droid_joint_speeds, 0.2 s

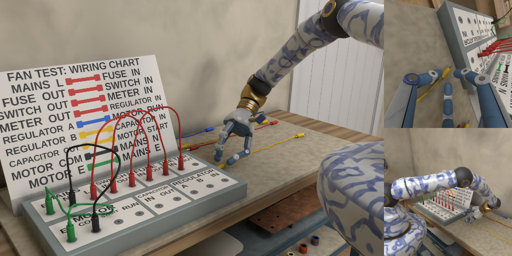R joints 31 77 24 64 18 71 -73, 560 4 45, -18 74 -65, 77 52 37, 26, tips 0 -21 147, 18 11 146, -18 11 146. Torso joints 590. Base. Camera -110 663 461, 73 -60 -34, -63 -77 0

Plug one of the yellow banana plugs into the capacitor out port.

[-0.03, 0.06, 0.01, 0.06, 0.01, -0.12, -0.03, 0.82, 0.000, 0.005, 0.003, -0.002, -0.005, -0.001, 0.000, 0.000, 0.000, 0.000, 0.000, 0.000, 0.00]
